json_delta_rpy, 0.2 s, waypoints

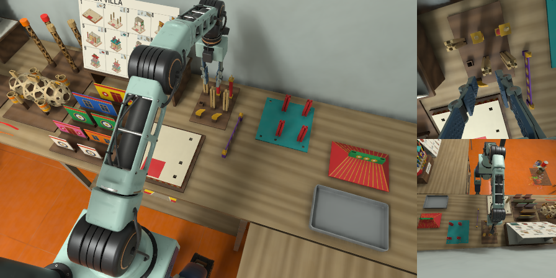R 692 -6 969, -1 0 -100, -1 -100 0, 36. Base. Camera -15 -245 1745, 50 19 -85, 31 -95 -3

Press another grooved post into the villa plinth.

{"arm": {"position": {"x": 3.7, "y": -2.1, "z": -40.0}, "rotation": {"roll": -0.2, "pitch": -0.7, "yaw": 0.0}}, "base": {"forward": -0.1, "left": 0.0, "turn_left": 0.0}}
